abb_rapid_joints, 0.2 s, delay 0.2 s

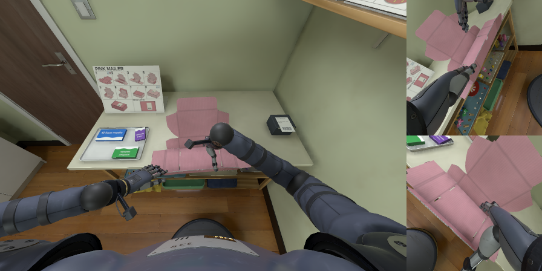R joints 38 19 -55 115 29 -104 49, 422 -32 908, -28 -8 -96, 92 24 -29, 96, tips 15 -36 106, 21 130 108, 4 130 108, -13 131 104, -30 123 86. L joints 13 80 -63 139 13 -40 50, 305 227 854, 0 1 -100, -83 55 0, 20, tips 57 -100 80, 27 -138 104, 4 -132 118, -17 -136 106, -39 -119 90. Torso joints 745. Base. Head 0 52. Camera 125 0 1450, 62 0 -79, 0 -100 0
T_ROB_R: MoveAbsJ [37.6,19.3,-55.4,115.3,29.5,-103.7,49.2], vmax, fine, tool0;
T_ROB_R: g_MoveTo 96.0;
T_ROB_R: Set_thumb [14.7,-36.1,106.4];
T_ROB_R: Set_index [21.5,129.9,107.6];
T_ROB_R: Set_middle [4.4,130.3,107.6];
T_ROB_R: Set_ring [-12.6,130.8,104.3];
T_ROB_R: Set_little [-29.9,122.6,86.3];
T_ROB_L: MoveAbsJ [13.2,80.4,-63.1,139.4,13.3,-40.1,50.0], vmax, fine, tool0;
T_ROB_L: g_MoveTo 20.0;
T_ROB_L: Set_thumb [57.1,-99.9,79.7];
T_ROB_L: Set_index [27.2,-137.7,103.6];
T_ROB_L: Set_middle [4.0,-132.2,118.0];
T_ROB_L: Set_ring [-17.1,-135.7,105.7];
T_ROB_L: Set_little [-39.3,-119.3,89.7];
Set_torso [745.4];
Set_base [0.0,0.0,0.0];
Set_head [-0.1,52.0];

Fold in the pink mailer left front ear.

T_ROB_R: Set_thumb [14.8,-36.4,106.1];
T_ROB_R: Set_index [21.4,130.1,107.5];
T_ROB_R: Set_middle [4.3,130.4,107.5];
T_ROB_R: Set_ring [-12.7,130.7,104.6];
T_ROB_R: Set_little [-30.5,124.5,83.6];
T_ROB_L: g_MoveTo 0.0;
T_ROB_L: Set_thumb [32.3,-79.3,95.8];
T_ROB_L: Set_index [29.2,-112.0,120.7];
T_ROB_L: Set_middle [5.1,-39.3,69.0];
T_ROB_L: Set_ring [-10.4,-36.8,62.6];
T_ROB_L: Set_little [-22.4,-37.2,56.6];
Set_base [-0.1,0.0,0.0];
Set_head [-0.2,51.9];
